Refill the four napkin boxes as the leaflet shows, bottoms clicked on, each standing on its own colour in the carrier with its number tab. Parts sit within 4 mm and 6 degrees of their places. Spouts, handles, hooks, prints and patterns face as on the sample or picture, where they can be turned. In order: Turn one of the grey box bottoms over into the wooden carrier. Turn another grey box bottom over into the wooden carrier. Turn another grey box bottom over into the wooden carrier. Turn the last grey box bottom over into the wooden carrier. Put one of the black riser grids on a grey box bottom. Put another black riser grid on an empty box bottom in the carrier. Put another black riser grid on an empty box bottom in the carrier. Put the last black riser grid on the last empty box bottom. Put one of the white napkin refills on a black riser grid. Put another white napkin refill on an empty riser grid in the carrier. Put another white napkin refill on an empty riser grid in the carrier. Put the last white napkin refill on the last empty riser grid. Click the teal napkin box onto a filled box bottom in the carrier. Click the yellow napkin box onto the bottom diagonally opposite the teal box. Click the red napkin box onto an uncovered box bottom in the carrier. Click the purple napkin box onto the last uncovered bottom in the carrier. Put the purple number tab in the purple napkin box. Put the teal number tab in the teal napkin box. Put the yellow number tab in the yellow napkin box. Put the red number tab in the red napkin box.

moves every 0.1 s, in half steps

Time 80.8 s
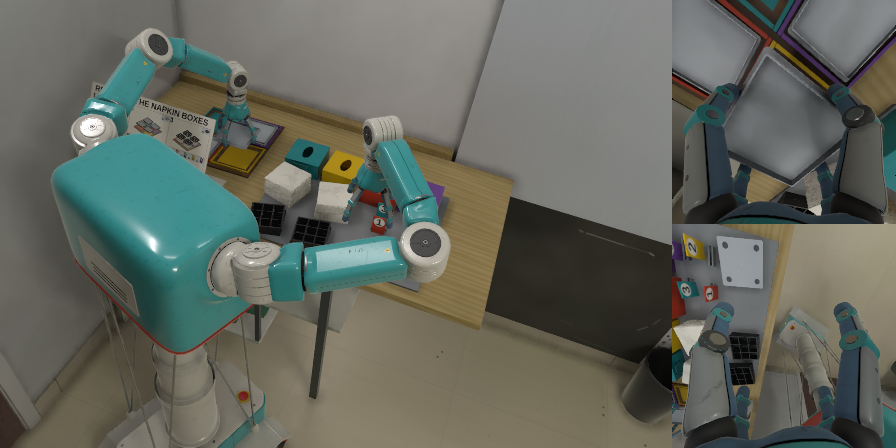C544 R543724498500600499420500440126t500427623i573500623m500572623r427500623e561690432 L446774632500600500547500588120t500566624i566500623m500433624r436500623e396686592

L499522498i488503503r511503502
L500540500499498498500i488503503r511503502
L500556500i488503502r511503502
L500560500i488503502r511503502
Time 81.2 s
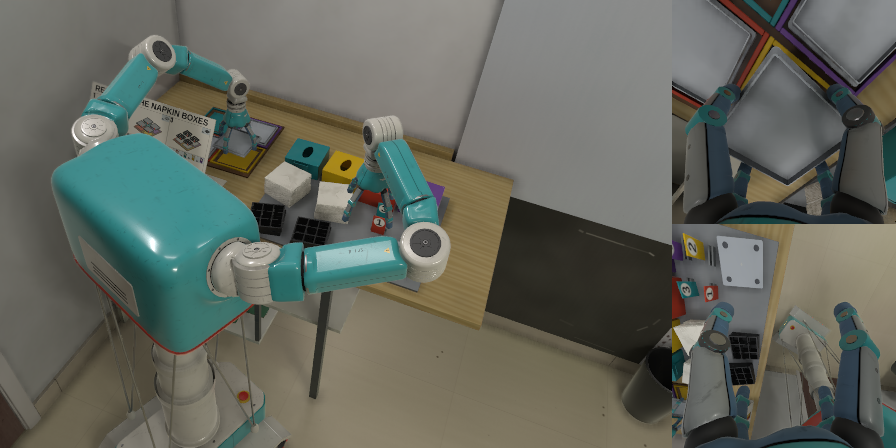C544 R543724498500600499420500440126t500427623i573500623m500572623r427500623e561690432 L446783632501600500546500589119t500565624i565500624m500433624r436500623e398691593

L499556498i489503502r511503502
R499496498 L497540499i489503502r512503502
L497522499i489503502r512503502
L499506498i489503502r512503502
